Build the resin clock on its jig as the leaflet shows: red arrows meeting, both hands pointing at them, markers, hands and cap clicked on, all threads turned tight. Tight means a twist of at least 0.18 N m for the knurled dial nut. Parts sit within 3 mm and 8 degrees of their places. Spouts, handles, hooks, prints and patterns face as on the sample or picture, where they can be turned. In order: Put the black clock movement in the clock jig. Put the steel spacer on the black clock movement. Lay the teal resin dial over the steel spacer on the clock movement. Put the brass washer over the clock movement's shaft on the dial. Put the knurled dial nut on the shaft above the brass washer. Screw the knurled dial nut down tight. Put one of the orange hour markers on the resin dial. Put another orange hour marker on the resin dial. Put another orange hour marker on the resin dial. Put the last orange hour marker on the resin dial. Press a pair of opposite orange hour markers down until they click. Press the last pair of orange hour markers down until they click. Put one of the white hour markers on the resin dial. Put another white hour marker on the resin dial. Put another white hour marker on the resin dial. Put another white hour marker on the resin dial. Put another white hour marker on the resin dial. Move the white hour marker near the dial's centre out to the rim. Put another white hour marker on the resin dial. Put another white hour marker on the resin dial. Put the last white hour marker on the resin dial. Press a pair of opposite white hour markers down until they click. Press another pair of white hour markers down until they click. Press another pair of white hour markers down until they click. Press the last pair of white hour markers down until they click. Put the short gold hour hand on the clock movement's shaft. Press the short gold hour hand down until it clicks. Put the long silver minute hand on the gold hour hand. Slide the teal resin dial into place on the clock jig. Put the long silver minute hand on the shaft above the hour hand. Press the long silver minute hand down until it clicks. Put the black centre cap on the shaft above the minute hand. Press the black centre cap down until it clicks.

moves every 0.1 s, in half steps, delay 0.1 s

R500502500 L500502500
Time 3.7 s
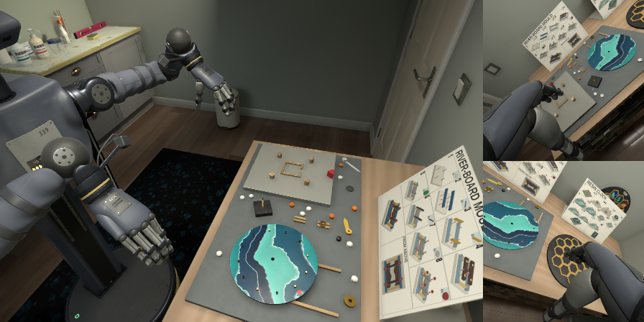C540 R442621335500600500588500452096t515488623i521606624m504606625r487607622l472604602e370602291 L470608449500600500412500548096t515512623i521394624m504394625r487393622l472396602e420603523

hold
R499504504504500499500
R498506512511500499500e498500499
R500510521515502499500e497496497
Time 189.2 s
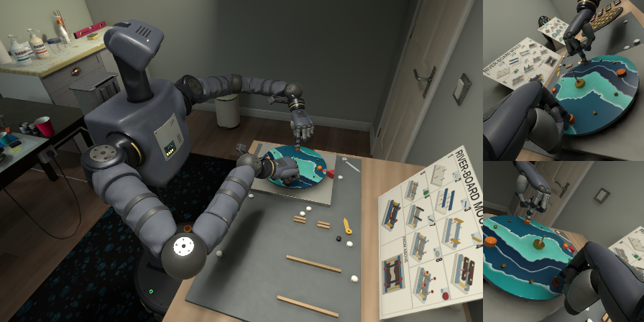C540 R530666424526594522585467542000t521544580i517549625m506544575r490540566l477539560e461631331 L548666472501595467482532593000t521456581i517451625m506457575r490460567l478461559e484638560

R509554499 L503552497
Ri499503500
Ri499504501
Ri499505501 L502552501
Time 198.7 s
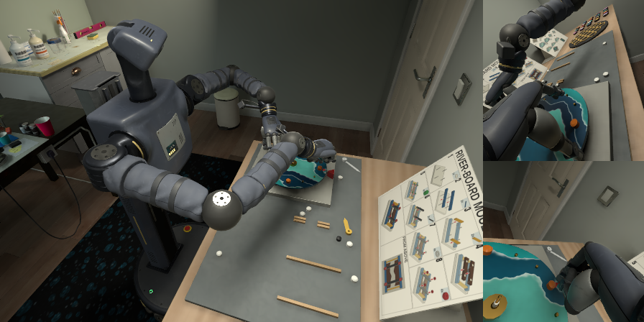C540 R562661439522595520586471542000t521544580i517548624m506544575r490540566l477539560e479623356 L517662456498595470482529594096t515512623i524396625m506394625r490460567l479461559e479629566

R478478483497502501500 L485502474504494501500i500511501m500512500
R460468462494504506500 L477502461508488502500t500488501i500509500m500511500
R444466446493504510500 L474502452510482503500t500490500m500511500
R435466435492504512500 L472502445511478504500t500491500i500505499m500512500
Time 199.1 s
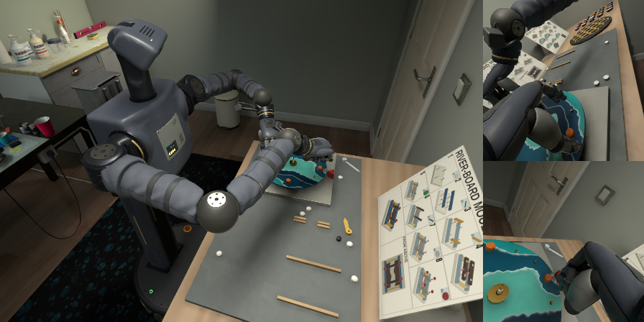C540 R555655432519597516588476541000t521544580i517548624m506544575r490540566l477539560e475618348 L513662449498597474474525593075t515498625i524408626m506407626r490460567l479461559e485636560

R431468434489504513500 L470502444513476504500t500490500i500509500m500512500
R429468433489504515500e464462449 L472502445513476504500t500491500i500510500m500512500
R429468433489506515500e463462452 L472502445512476502500t500491500i500510500m500512500
R429468433489506513500e458466453 L472504445512476502500t500491500i500510500m500512500
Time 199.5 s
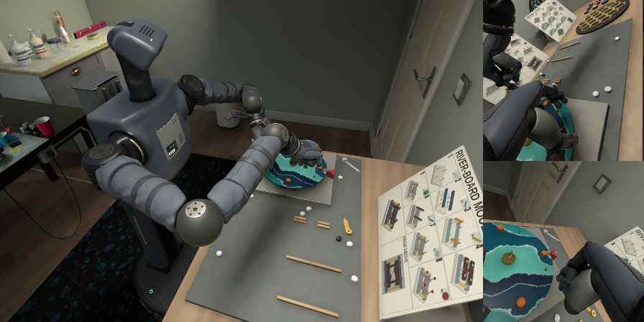C540 R540648417510599509591487539000t521544580i517548624m506544575r490540566l477539560e467610336 L507662437499599483457515589051t515486625i524419626m506423626r490460567l479461559e498647544

R429470433489504513500e457470457 L470508444514476502500t500491500i500512500m500506500
R434470432489504513500 L472512445514476502500t500490500i500507500m500506500
R436472437490504511500 L473516447515478500500t500496499i500507499
R448478452493502508500 L474526452515478500500i500503499m500501499
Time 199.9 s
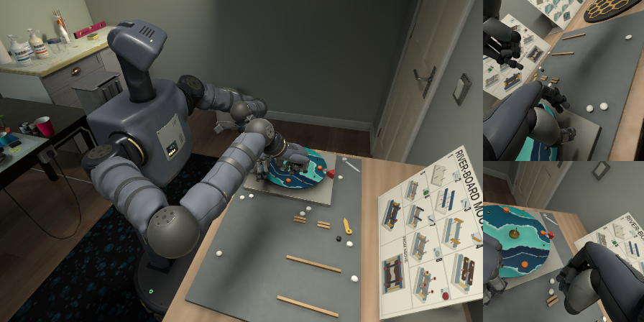C540 R528642405503600502593496536000t521544580i517548624m506544575r490540566l477539560e459605329 L503664427499600491444507582032t515477625i524429626m506431626r490460567l479461559e507652526

R464484467 L476532457513480500500t500495499i500505499m500503499r500500499
R482494486 L483536467509486499500t500498500i500501500m500501500
R492500498 L488534479504494499500t500496500i500502500m500503500
L492524491t500500501i500499500m500499500
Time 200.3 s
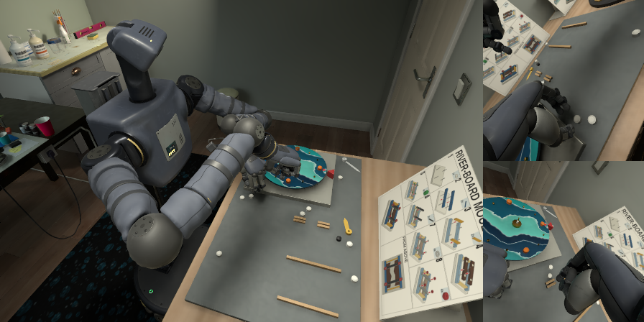C540 R522639398501600500593499536000t521544580i517548624m506544575r490540566l477539560e453603323 L498671419500600500434500575025t515473624i524434625m506434625r490460566l479461559e510657505

Lm500499500
Lt500501500
hold
R498502499
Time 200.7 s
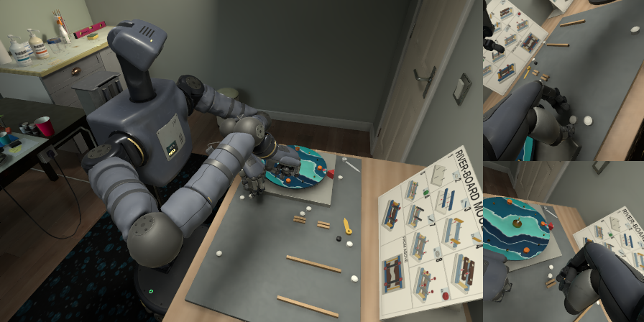C540 R522639399500600500593500536000t521544580i517548624m506544575r490540566l477539560e453603323 L498672418500600499434501575026t515473625i524433625m506433625r490460566l479461559e510658505

hold
hold
R500500500
hold
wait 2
